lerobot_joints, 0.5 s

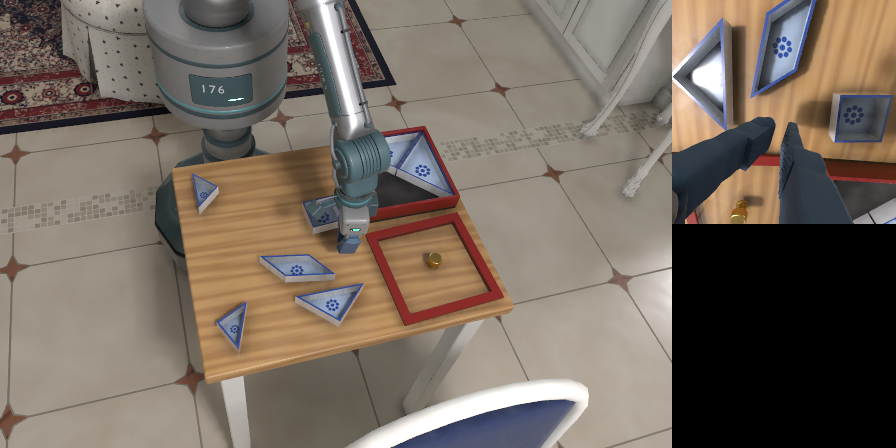R joints -21 53 82 1 45 -66, 627 232 70, -1 1 -100, -100 6 1, 12. Torso joints 183. Base. Camera 1236 44 1007, -56 15 -81, 13 99 9
{"j1.pos": -21.0, "j2.pos": 53.1, "j3.pos": 82.4, "j4.pos": 1.1, "j5.pos": 44.7, "j6.pos": -66.4, "grip.pos": 13, "t1.pos": 183.1, "forward.pos": 0.0, "left.pos": 0.0, "turn_left.pos": 0.0}

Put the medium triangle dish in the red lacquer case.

{"j1.pos": -16.0, "j2.pos": 62.7, "j3.pos": 65.4, "j4.pos": -0.1, "j5.pos": 51.2, "j6.pos": -81.2, "grip.pos": 13, "t1.pos": 183.1, "forward.pos": 0.0, "left.pos": 0.0, "turn_left.pos": 0.0}
